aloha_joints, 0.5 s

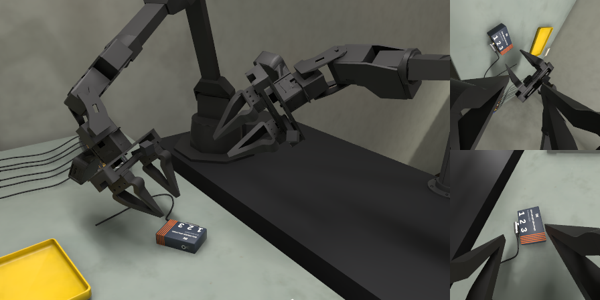R joints 27 20 99 39 75 67, 357 -180 915, -39 48 -79, 81 58 -5, 57. L joints 83 36 62 -55 57 7, 271 -128 1016, 74 -40 -55, 62 7 78, 45. Camera 609 343 1257, -53 -75 -40, -82 58 0
[1.453, 0.625, 1.085, -0.964, 0.988, 0.122, 0.68, 0.471, 0.357, 1.720, 0.679, 1.301, 1.173, 0.86]

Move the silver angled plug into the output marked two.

[1.453, 0.624, 1.085, -0.964, 0.988, 0.122, 0.68, 0.441, 0.199, 1.796, 0.664, 1.379, 1.189, 0.86]
